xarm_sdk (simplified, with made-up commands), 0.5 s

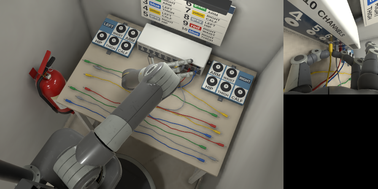R 718 -26 42, 76 -46 -46, 6 -65 76, 4, tips 0 -15 157, 30 111 168, 0 12 159, -30 110 168. Base. Camera 61 -271 1470, 29 21 -93, 52 -85 -3
arm.set_servo_cartesian([717.5, -25.7, 42.2, 121.3, -27.7, 42.7])
arm.set_gripper_position(22)
arm.move_thumb(0.0, -15.3, 157.0)
arm.move_index(30.3, 110.6, 168.0)
arm.move_middle(0.0, 11.9, 158.9)
arm.move_ring(-30.3, 110.5, 167.7)
base.move(0.0, 0.0, 0.0)

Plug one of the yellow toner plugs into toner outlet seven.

arm.set_servo_cartesian([735.1, -21.9, 44.3, 121.2, -27.7, 42.8])
arm.set_gripper_position(0)
arm.move_thumb(0.0, -0.1, 147.6)
arm.move_index(30.3, 97.7, 174.8)
arm.move_middle(0.0, -11.5, 144.2)
arm.move_ring(-30.3, 96.2, 176.2)
base.move(-0.1, 0.0, 0.0)
